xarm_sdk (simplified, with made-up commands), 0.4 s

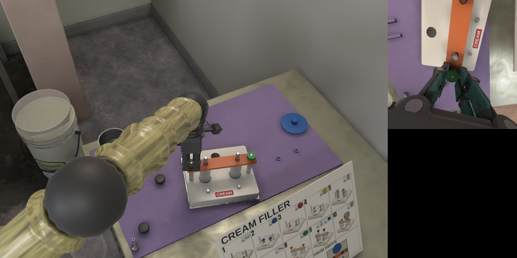R 788 -239 144, 0 0 -100, -70 -71 0, 24. Base. Camera 306 -736 1132, 45 45 -77, 71 -70 0
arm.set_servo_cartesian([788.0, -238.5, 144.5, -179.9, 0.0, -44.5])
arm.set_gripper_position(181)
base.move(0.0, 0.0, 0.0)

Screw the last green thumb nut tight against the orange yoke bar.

arm.set_servo_cartesian([788.2, -238.9, 145.3, -180.0, 0.2, -93.3])
arm.set_gripper_position(0)
